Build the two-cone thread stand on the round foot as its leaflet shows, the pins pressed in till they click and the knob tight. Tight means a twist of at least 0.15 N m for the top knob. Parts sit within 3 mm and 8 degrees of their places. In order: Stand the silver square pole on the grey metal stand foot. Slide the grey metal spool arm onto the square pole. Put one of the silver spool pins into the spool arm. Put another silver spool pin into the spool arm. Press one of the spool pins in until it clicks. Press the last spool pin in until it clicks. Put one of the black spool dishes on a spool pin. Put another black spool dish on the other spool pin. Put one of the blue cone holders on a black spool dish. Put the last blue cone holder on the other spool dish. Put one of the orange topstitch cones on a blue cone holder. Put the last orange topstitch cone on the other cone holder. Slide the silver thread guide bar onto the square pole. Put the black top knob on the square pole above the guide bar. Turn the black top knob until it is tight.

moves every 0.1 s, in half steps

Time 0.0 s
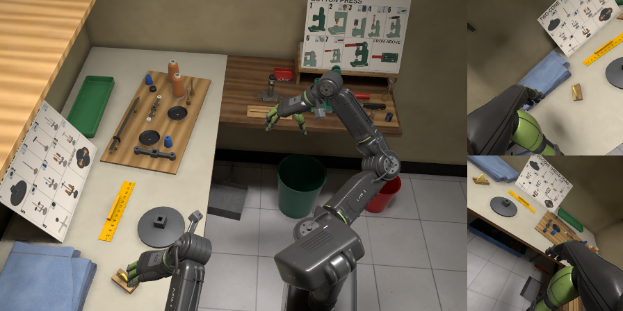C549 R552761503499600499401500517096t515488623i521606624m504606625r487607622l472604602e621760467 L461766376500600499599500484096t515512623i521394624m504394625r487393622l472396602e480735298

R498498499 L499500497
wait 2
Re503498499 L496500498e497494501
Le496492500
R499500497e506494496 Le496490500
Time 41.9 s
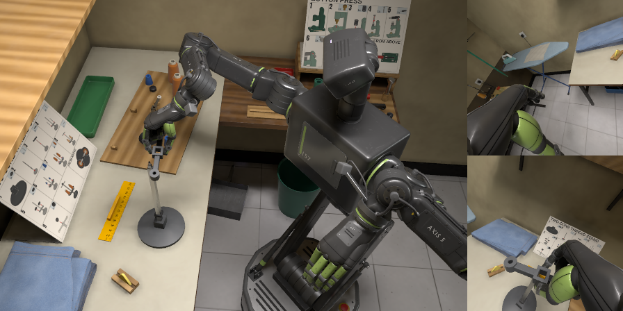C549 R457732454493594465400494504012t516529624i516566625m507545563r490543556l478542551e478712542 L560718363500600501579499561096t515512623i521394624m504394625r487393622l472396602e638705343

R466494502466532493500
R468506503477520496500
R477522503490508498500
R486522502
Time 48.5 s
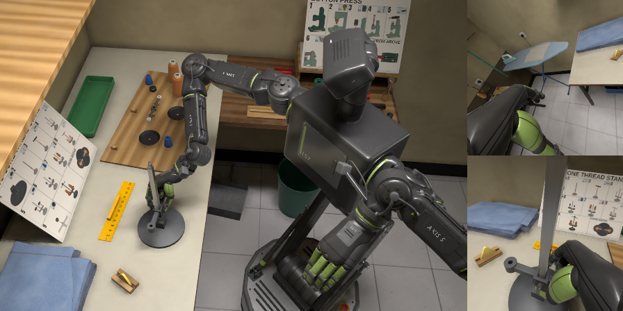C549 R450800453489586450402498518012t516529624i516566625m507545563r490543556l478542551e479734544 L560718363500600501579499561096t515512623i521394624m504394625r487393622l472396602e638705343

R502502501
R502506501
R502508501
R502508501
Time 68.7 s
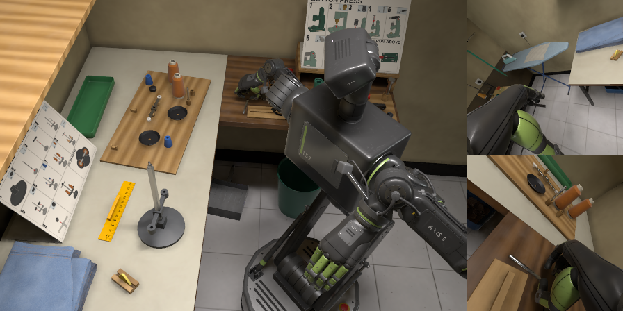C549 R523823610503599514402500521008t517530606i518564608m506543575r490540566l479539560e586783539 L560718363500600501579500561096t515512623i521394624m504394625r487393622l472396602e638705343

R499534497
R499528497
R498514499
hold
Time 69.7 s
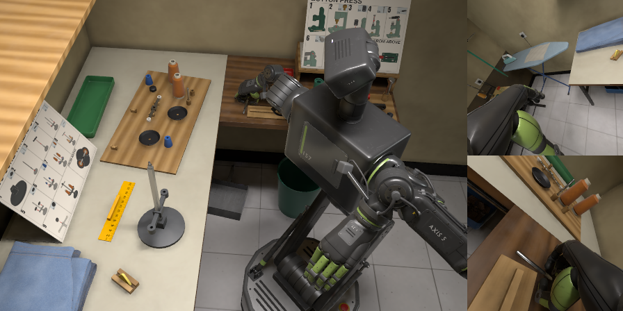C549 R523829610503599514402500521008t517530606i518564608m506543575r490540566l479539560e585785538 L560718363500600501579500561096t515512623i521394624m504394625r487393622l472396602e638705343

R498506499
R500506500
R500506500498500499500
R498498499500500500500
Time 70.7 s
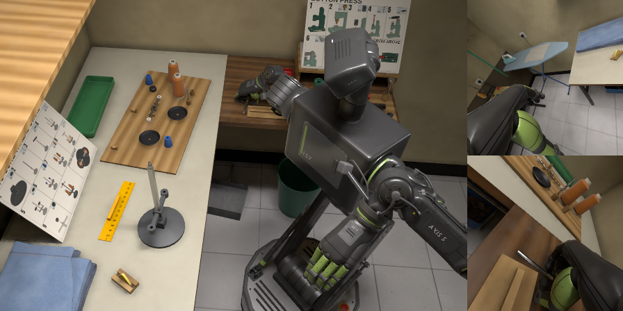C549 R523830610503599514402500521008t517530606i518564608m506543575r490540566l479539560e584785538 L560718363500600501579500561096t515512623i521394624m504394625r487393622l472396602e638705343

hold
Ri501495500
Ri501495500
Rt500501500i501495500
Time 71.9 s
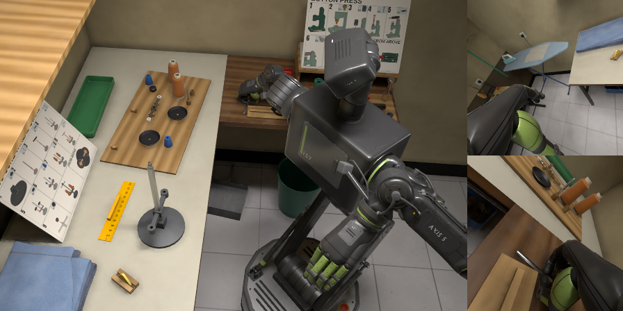C549 R523830610503599513402500521000t518535606i519554607m506543570r490540562l479539556e584785538 L560718363500600501579500561096t515512623i521394624m504394625r487393622l472396602e638705343

R498502499m500500497r500500497l500500498
Rt500503499i500497499m500500497r500500497l500500498
Rt500504499m500500497r500501498l500501498
Rm500500497r500501498
Rt501505498i501496498m500501498l500501499
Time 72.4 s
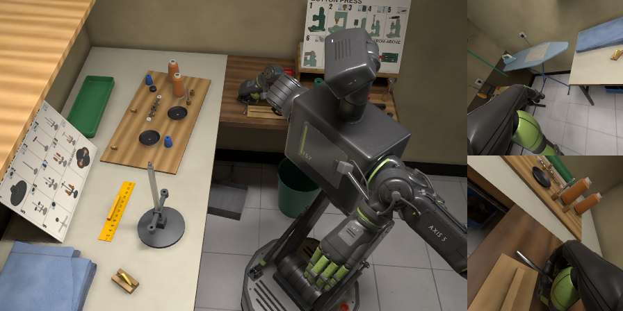C549 R523830610503599513402500521000t517535606i519554607m507543566r490540559l479540553e584785538 L560718363500600501579500561096t515512623i521394624m504394625r487393622l472396602e638705343

Rm500501498r500501498l500501499
R498500499m500501498l500501499
Rt500505498r499501499l500501499
R498502499
Rt500504498r500502499
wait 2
R498494499
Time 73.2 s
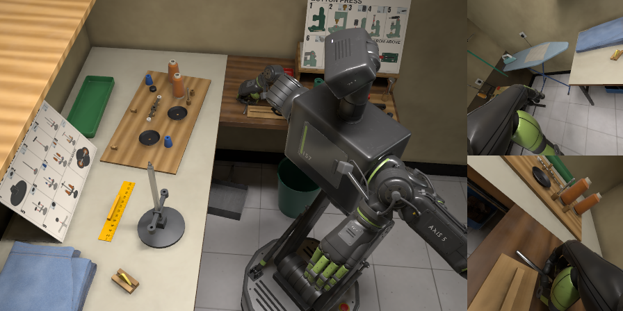C549 R523830610503599513402500521000t518535606i519553607m507545563r490543556l478542551e584785538 L560718363500600501579500561096t515512623i521394624m504394625r487393622l472396602e638705343

R498490499l500500499
R497484501
R496480500t500503499i500498499m500500501r499499501l500500501
R496476500t500502499m500500503r500499502l501499502
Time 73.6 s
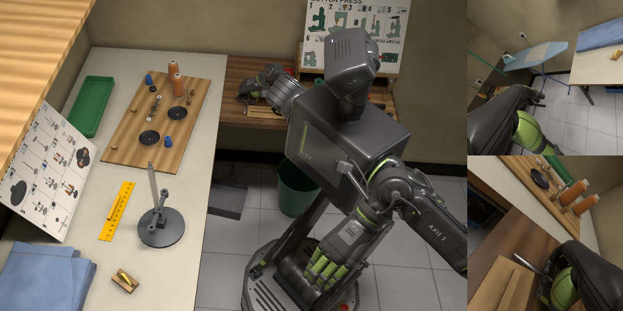C549 R523827610503599513402500521000t517535606i519554608m507545563r490543556l478542551e585784539 L560718363500600501579500561096t515512623i521394624m504394625r487393622l472396602e638705343

R496476498r500499503l501499503
R494474499m500499503
R494474499
R496482500
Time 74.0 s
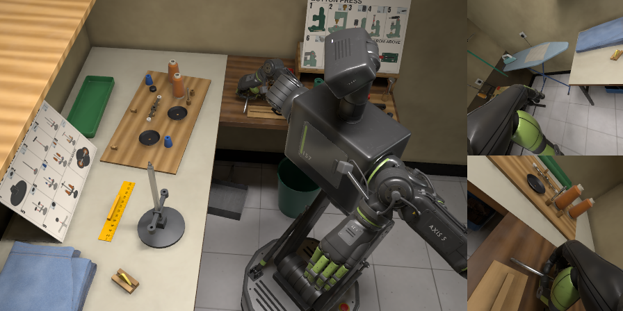C549 R522822610503599513402500521000t517535606i519554608m507544567r490542559l479541554e586782540 L560718363500600501579500561096t515512623i521394624m504394625r487393622l472396602e638705343

hold
Rm500500501r500499501l500500501
hold
Re493506497
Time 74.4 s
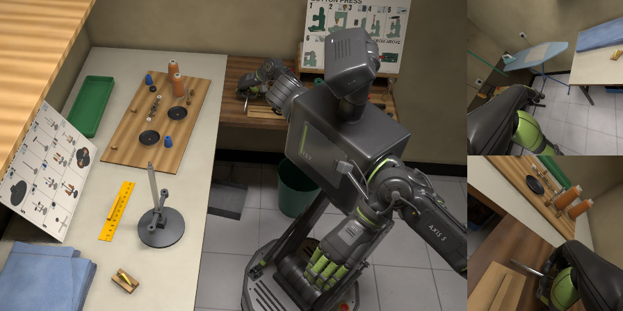C549 R522821610503599513402500521000t517535606i519554608m507543567r490541560l478541554e586782541 L560718363500600501579500561096t515512623i521394624m504394625r487393622l472396602e638705343

Re471526487
Re446544480
R496500498e431548478
Re426542480
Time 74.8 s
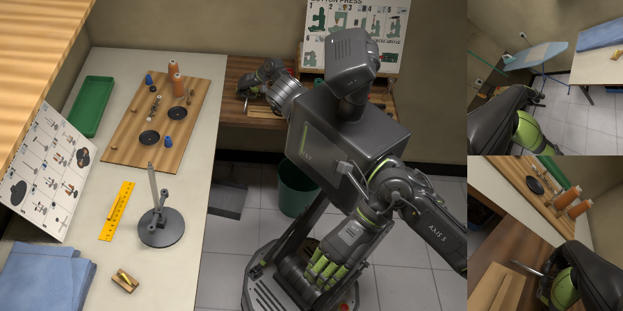C549 R522821611503599513402500521000t517535606i519554608m507543568r490541560l478541555e576790537 L560718363500600501579500561096t515512623i521394624m504394625r487393622l472396602e638705343

R497500497e420536483
Re418530487
Re416522492
Re414514496
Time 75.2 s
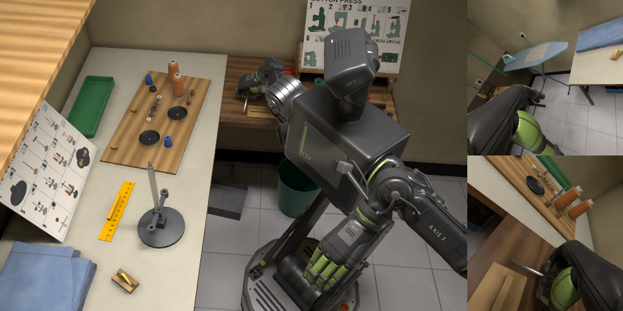C549 R522821611503599514402500521000t517535606i519554608m507543568r490541560l478541555e558797533 L560718363500600501579500561096t515512623i521394624m504394625r487393622l472396602e638705343

R496498498498500499500t500503498i500497498m500501499l501500499e412508500
Ri500498499r500501499e413500502
Rt500502499e414494505
R499498497m500500501e415488508
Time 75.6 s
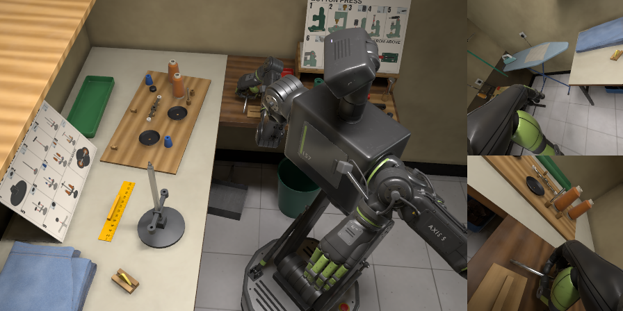C549 R522821611502599513402499522000t517535606i519554608m507544567r490542560l479541554e539797533 L560718363500600501579500561096t515512623i521394624m504394625r487393622l472396602e638705343

R499498497501498498500e425486506
R499494497508500497500t500503499e466496493
R499490497516500494500t500502499m500500499e508510477
R499488497526500492500m499500500e527520460
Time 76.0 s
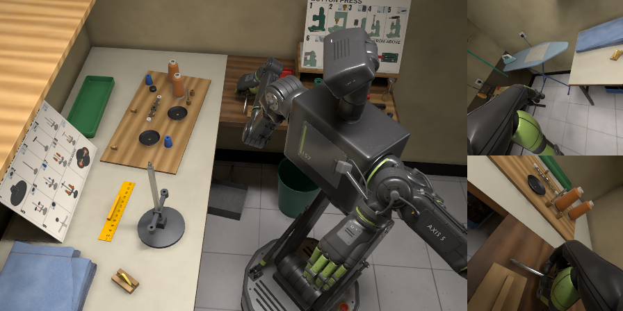C549 R522821611504598517402500522000t517535606i519554608m507544568r490542559l479541554e531796531 L560718363500600501579500561096t515512623i521394624m504394625r487393622l472396602e638705343

R499484497532500493500r500500501l500500501e529522451
R498482495535498492500m500500501
R495482496537498491500e492512446
R495486496536500492500e483508442
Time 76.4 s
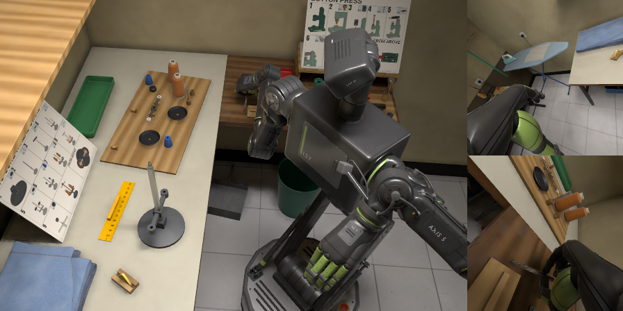C549 R522817611510589544402501521000t517535606i519554608m506544568r490542560l479541555e534800520 L560718363500600501579500561096t515512623i521394624m504394625r487393622l472396602e638705343

R495488496536500492500e490508440
R496490498537498491500e497508439
R496492498537498491500
R495492498537500491500
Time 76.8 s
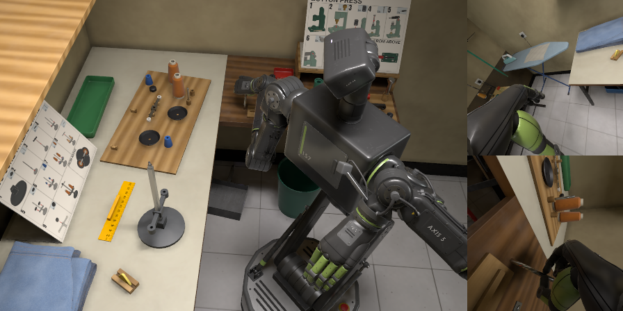C549 R521814611515573567402500521000t517535606i519554608m506544568r490542560l479541555e533802507 L560718363500600501579500561096t515512623i521394624m504394625r487393622l472396602e638705343

R493492497539500491500
R490494498539496491500e501498445
R487494499536494492500e488494455
R480492500531490494500e486494467
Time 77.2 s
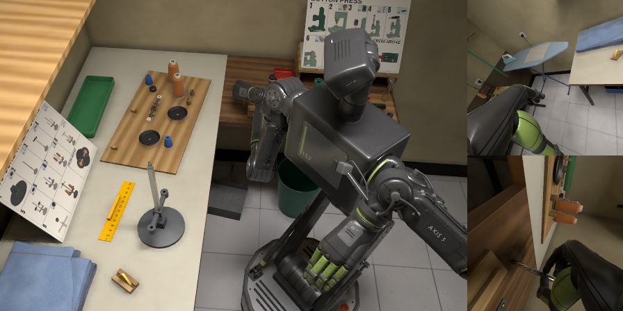C549 R519812611517550585402500520000t517535606i519554608m506544568r490542560l479541555e532801495 L560718363500600501579499561096t515512623i521394624m504394625r487393622l472396602e638705343

R475488502527486495500e491496481
R471480502517482497500e491498500
R466472502504478500500e490500517
R469468501500478500500e498502528
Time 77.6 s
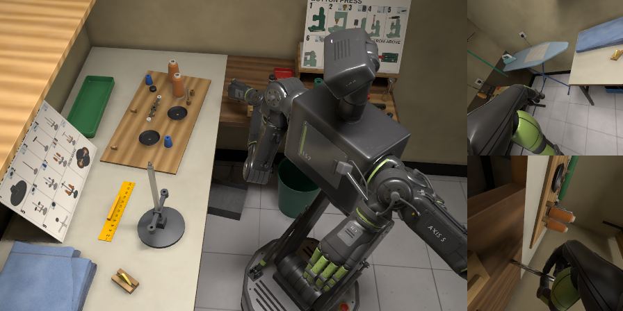C549 R514808612509538592400500509000t517535606i519554608m506544568r490542560l479541555e530801495 L560718363500600501579499561096t515512623i521394624m504394625r487393622l472396602e638705343

R477472503500480500500e510504526
R488484501
hold
hold
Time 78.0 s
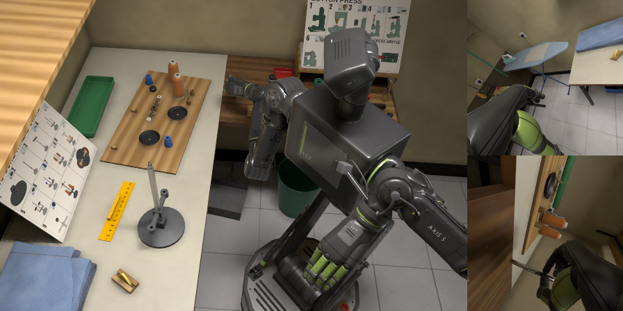C549 R509803612498538592400500498000t517535606i519554608m506544568r490542560l479541555e531801498 L560718363500600501579500561096t515512623i521394624m504394625r487393622l472396602e638705343

hold
hold
hold
R499500502
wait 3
R497496501500494500500
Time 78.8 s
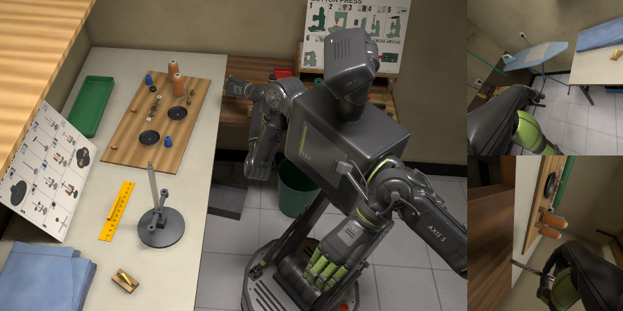C549 R509803612498538592400500498000t517535606i519554608m506544568r490542560l479541555e531801498 L560718363500600501579499561096t515512623i521394624m504394625r487393622l472396602e638705343

R492490499500490500500
R487486499498486499500
R481482498499482502500
R476478496499478502500
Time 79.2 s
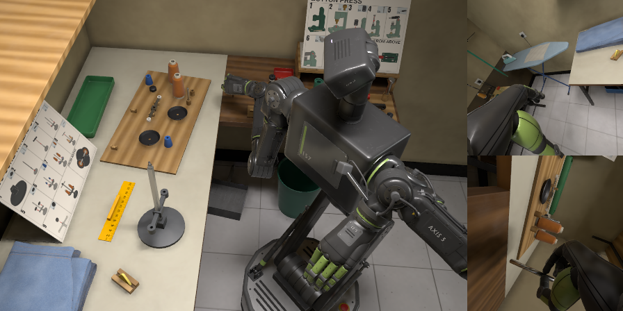C549 R506801611489538592401500488000t517535606i519554608m506544568r490542560l479541555e535802502 L560718363500600501579499561096t515512623i521394624m504394625r487393622l472396602e638705343

R471474491500474500500e518504532
R466466489500470500500e518502539
R458462485498466499500e518500543
R453460483498466499500e514496546
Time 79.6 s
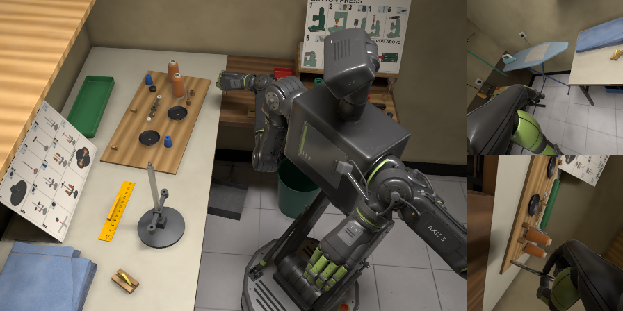C549 R498794608469538587406500466000t517535606i519554608m506544568r490542560l479541555e539802510 L560718363500600501579499561096t515512623i521394624m504394625r487393622l472396602e638705343

R453460479500466500500e511496543
R449456472499466502500e505494542
R442452467499466502500e498492543
R437452460500464500500e492492542
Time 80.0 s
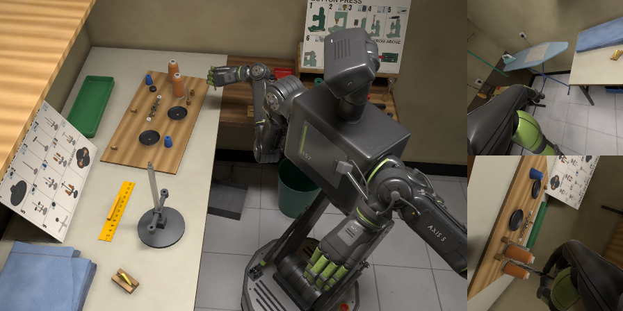C549 R486784602447538576418500443000t517535606i519554608m506544568r490542560l479541555e540801519 L560718363500600501579500561096t515512623i521394624m504394625r487393622l472396602e638705343

R437450454500466500500e487490538
R437450450500468500500e482490534
R439452446500470500500e479490528
R440452440499472502500e474490523
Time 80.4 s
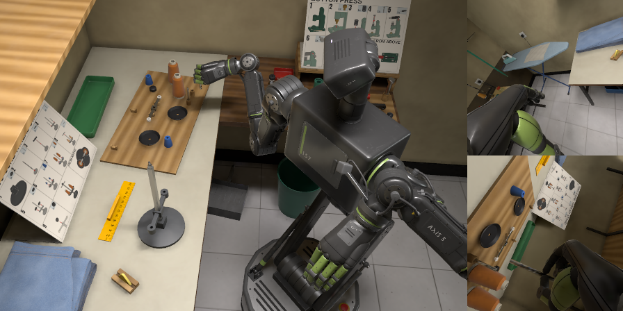C549 R472774590431538561434501425000t517535606i519554608m506544568r490542560l479541555e536799526 L560718363500600501579499561096t515512623i521394624m504394625r487393622l472396602e638705343

R441450436497476501500e470488517
R442452434498478499500t500501500i501497498e469488515
R446456434500480500500e469490510
R449458429499480502500e469492506
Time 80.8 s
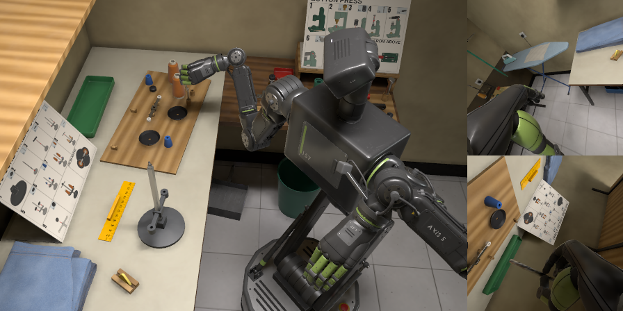C549 R459764575422539548448501415000t517535607i519553608m506544568r490542560l479541555e529797529 L560718363500600501579500561096t515512623i521394624m504394625r487393622l472396602e638705343

R451456425499482502500e467490505
R455458425500484500500e466490502
R456458423500486500500e465490500
R459460422499486502500e466490498
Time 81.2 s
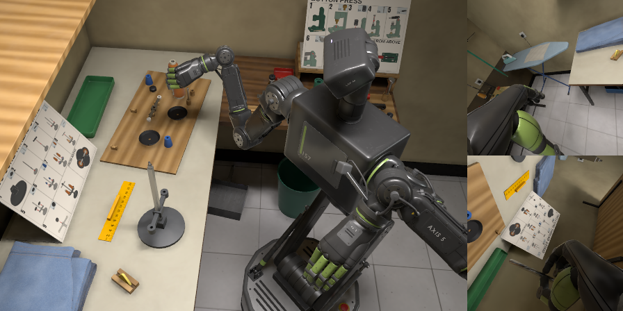C549 R450756560417539540457501410000t517535607i519553608m506544568r490542560l479541555e522794530 L560718363500600501579499561096t515512623i521394624m504394625r487393622l472396602e638705343

R460460418499488502500e467488496
R464462415500490500500e466488493
R466462414500490500500t500503499e464486492
R471464414499490502500e467488491
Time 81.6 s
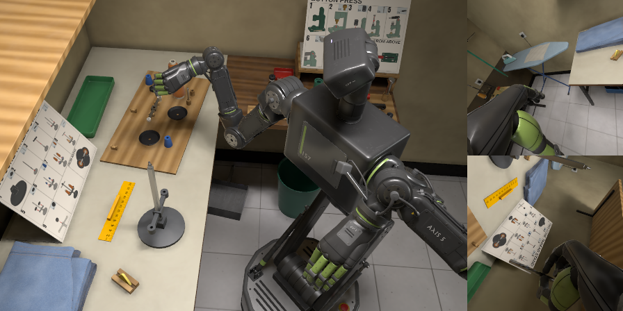C549 R441747539414539532466501406000t517535607i519553608m506544568r490542560l479541555e514792529 L560718363500600501579499561096t515512623i521394624m504394625r487393622l472396602e638705343

R472466412499492502500e466486489
R475468410499492502500t500503498i500496498m500500499r500500499l500500499e464486488
R478468409499492502500t500502499i500497499e463482485
R482470408500494500500e464482483
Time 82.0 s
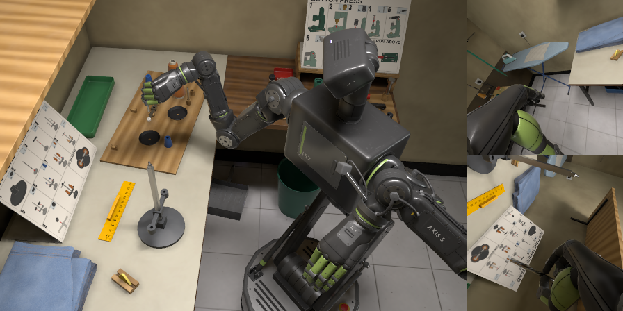C549 R435741519412539527471500404000t517535607i519553608m506544567r490542560l478541554e506788526 L560718363500600501579499561096t515512623i521394624m504394625r487393622l472396602e638705343

R485470407500496500500m500500501e463480481
R488472406499496502500r500500501l501500501e462480476
R489474403499496502500e460480471
R493478405499496502500t500504498i501497497m500500499r499500500l501500500e464480468
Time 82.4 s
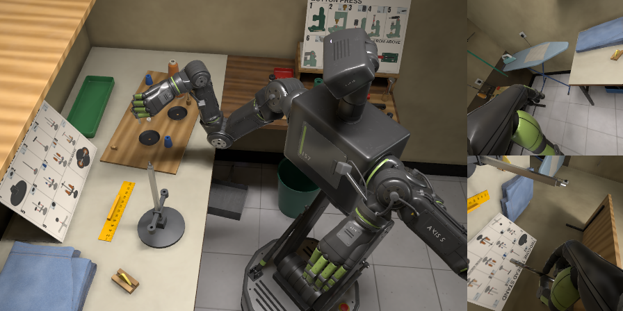C549 R432735498411539525473501404000t517535607i519553608m507544568r490542560l479541555e498784521 L560718363500600501579499561096t515512623i521394624m504394625r487393622l472396602e638705343

R495480404t500503499l500500499e465480460
R500482403500496500500t500504499r500500499e469480453
R503486401t500503499i500497499m500500499r500500499e471482447
R506490400e478486442
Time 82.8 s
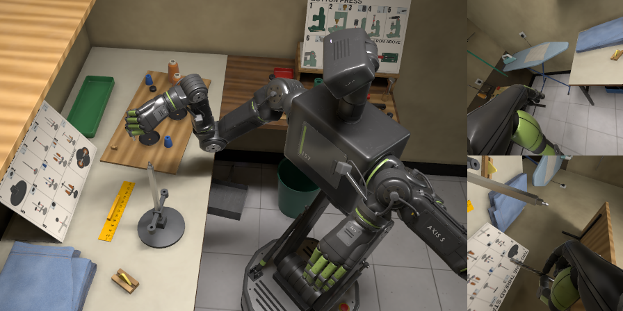C549 R432732476411539524474501403000t517535607i519553608m507544567r490542559l479541554e491779511 L560718363500600501579499561096t515512623i521394624m504394625r487393622l472396602e638705343

R510494401m500500501e484488438
R515498404r500500501l500500501e491492437
R519506405
R521516406
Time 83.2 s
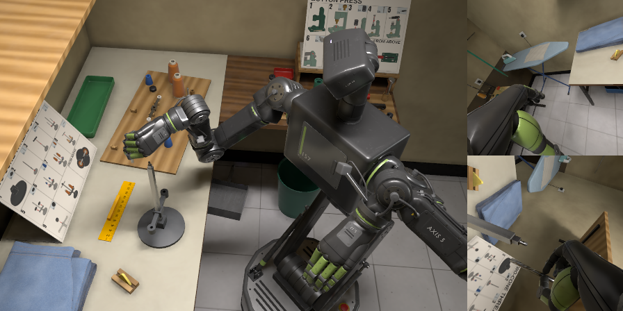C549 R435732454411539524474501403000t517535607i519553608m507544567r490541560l478541554e489777497 L560718363500600501579499561096t515512623i521394624m504394625r487393622l472396602e638705343

R525524410499498502500
R528540418
R531554431
R529572450500496500500
